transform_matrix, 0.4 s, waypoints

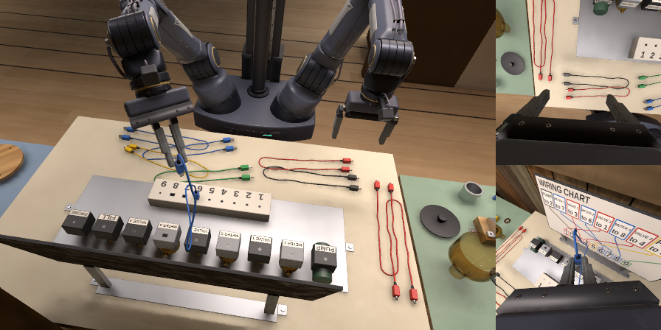R 666 -90 354, 52 37 -77, 58 -82 0, 13. L 411 301 233, 0 0 -100, -1 -100 0, 110. Base. Camera 1045 82 797, -65 -7 -75, -14 99 3
right matrix: 0.628 0.577 0.522 0.666 0.440 -0.817 0.373 -0.090 0.642 -0.005 -0.767 0.354; gripper: 0.013
left matrix: 1.000 -0.009 -0.001 0.411 -0.009 -1.000 -0.003 0.301 -0.001 0.003 -1.000 0.233; gripper: 0.110
base: 0.000 0.000 0.000

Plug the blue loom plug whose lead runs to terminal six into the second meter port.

right matrix: 0.426 0.784 0.452 0.696 0.538 -0.621 0.570 -0.035 0.728 0.000 -0.686 0.287; gripper: 0.000
left matrix: 1.000 -0.009 -0.002 0.411 -0.010 -1.000 -0.002 0.301 -0.002 0.002 -1.000 0.233
